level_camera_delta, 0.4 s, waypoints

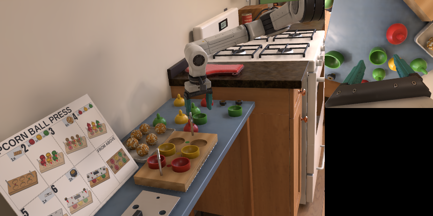R 76 533 1316, -5 99 13, -95 0 -32, 81. Base. Camera 598, -5 36 93, 99 14 0

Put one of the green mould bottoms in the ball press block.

R501510507500500500500 B500500500
